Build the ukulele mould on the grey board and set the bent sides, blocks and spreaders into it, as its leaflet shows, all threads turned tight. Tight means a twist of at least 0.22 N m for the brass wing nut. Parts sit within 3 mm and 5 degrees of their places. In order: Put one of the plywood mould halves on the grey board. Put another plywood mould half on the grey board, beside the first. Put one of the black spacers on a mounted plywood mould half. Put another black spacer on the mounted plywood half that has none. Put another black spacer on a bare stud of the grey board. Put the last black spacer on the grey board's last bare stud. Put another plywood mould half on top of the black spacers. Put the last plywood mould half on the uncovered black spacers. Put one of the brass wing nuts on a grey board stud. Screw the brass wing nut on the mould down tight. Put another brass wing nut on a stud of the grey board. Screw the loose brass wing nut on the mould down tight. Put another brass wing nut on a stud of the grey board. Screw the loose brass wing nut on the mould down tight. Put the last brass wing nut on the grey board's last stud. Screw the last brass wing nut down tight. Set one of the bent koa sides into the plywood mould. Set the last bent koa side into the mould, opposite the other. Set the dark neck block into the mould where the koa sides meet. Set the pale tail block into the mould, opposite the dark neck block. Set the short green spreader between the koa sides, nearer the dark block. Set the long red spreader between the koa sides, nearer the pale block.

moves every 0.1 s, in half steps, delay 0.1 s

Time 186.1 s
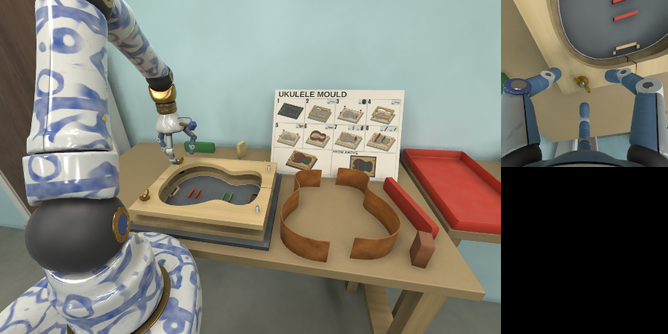C531 R429591426501600500420500440068t500453647i535520642m467519640e431488355

R495520506502466501500t500512489i490494492m505497494
R498516503502484501500t500513489i496498496m503498498
R499510502t500510493i497498499m503498500
R500506500500500500500t500506500i496498498m504498499
Rt500492506i499500500m501500500
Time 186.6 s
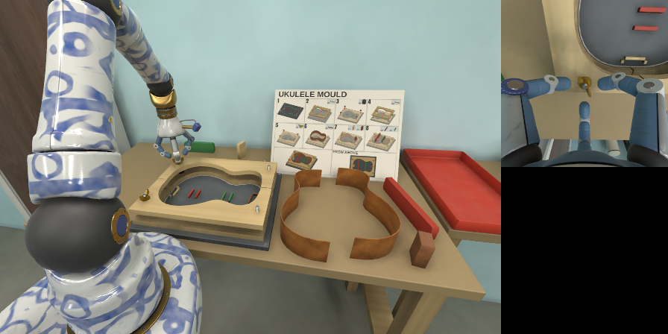C531 R428595428500600500435500424040t500471634i525514633m476514633e433490358

Rt500495502i499500500m501500500
Rt500502496
Rt500512492i495497497m506497497
R500502500t500504497i497498500m502498500
R500510500t500504500i496498501m504497501
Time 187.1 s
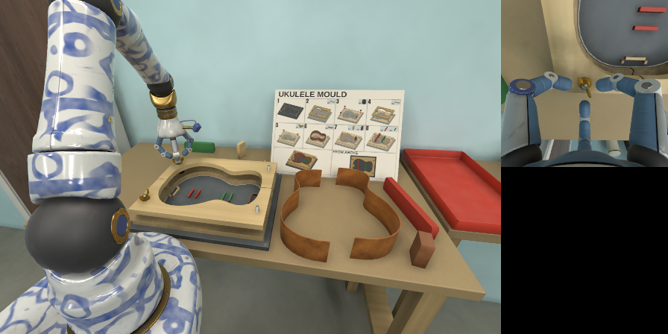C531 R428595428500600500435500424035t500474632i522513631m479513631e433490358

R500518500t500503501i497498502m502498502
R500520500i496498500m504498500
R500514500500504500500t500504500i496497500m505497500
R501506498500514500500t500504500i495497500m505497500
R501502498500532500500t500504500m504498500
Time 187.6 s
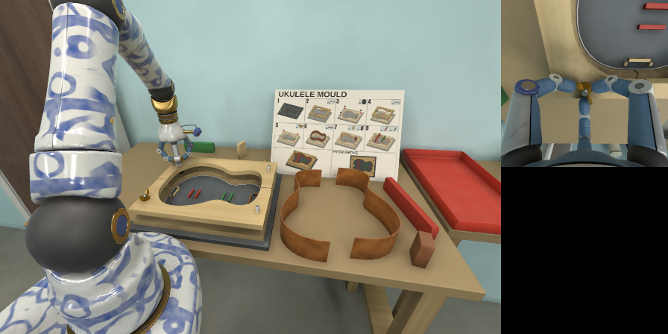C531 R428599428500600500434500425024t500478633i517510633m484509633e433491360

R500500500500568500500t500504500i495497500m505497500e476500499
R500500500500600500500t500504500i495497500m505497500
R498500499500614500500t500505500i499500500
R500500497500616500500t500506499m500500499
R500500497500616500500t500507499m500500499
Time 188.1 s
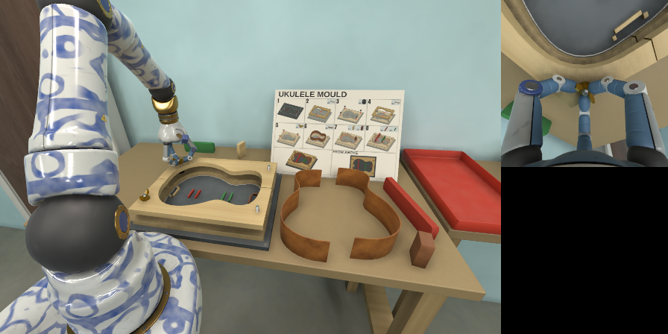C531 R428599428500600500400500490016t500481634i514508634m489507634e427491360

R498502496498616499500t500507498
R495502496498616499500t500507498e463506499
R492502497500616500500t500507498
R491502495500616500500t500507498i497499498
R490502497500608500500t500508498i496500498
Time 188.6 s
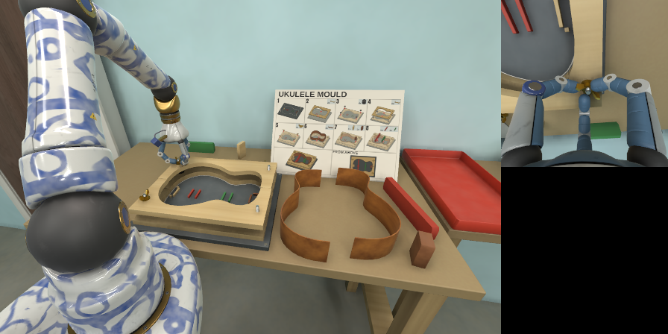C531 R430598428500600500450500586017t500484635i520508635m488507633e419493360

R497500500500486500500i495501498 B500500500
Rt500508497i494502498
Rt500508497
Rt500507498i497500498
Rt500504497i494498497m504498498
R500500500t500507494i488494493m509495494
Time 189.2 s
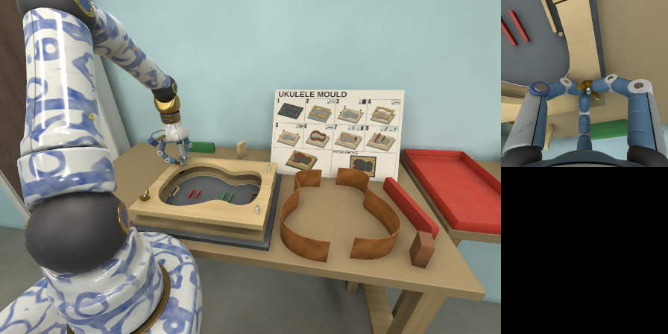C531 R430599428500600500445500583013t500491634i519510634m488507633e420492360

Rt500511490i482491487m514492488
Rt500513489i480489485m514492488
hold
R500500500
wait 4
R499498502t500507495i489494494m507496495
Rt500499500i499500500m501500500
R499498502i501500500m499501500
R499496502t500498500i501501500m498501500
R499492502t500498499i501501499m497502500
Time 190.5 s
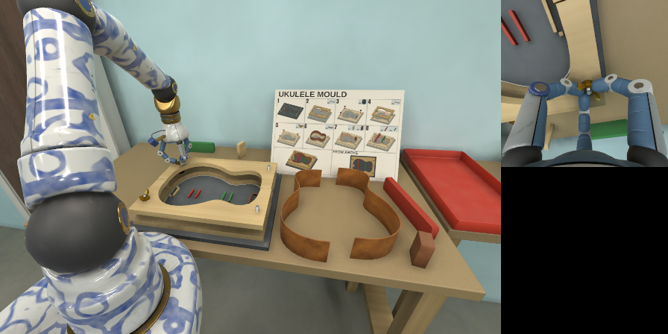C531 R430599428500600500444500583010t500490634i519510634m492504630e420492360

R500482500t500498499i502502499m497502500
R498466499t500488499i506504499m492505501
R498452499t500481499i510507502m487507501
R500452500t500481500m488507502
R502464501t500492500i504503500
